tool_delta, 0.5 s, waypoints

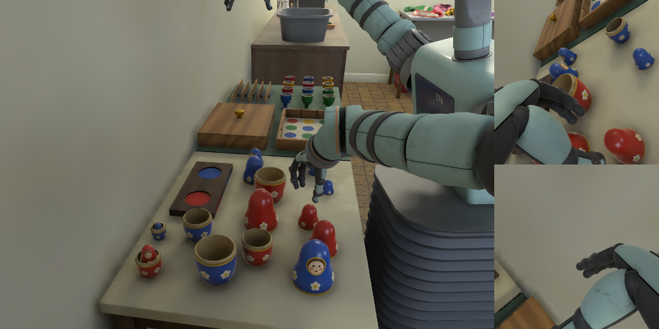R 3 103 980, 0 100 0, -100 0 1, 81, tips 13 -10 103, 18 89 104, 3 90 105. L 117 417 632, -1 100 0, 44 1 -90, 45, tips 13 -10 104, 20 -68 105, 6 -68 105. Base. Camera 508, -1 49 87, 100 1 0

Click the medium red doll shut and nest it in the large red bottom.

R500501500 L510501517500501502500t500500500i500500500m500500500 B500500500
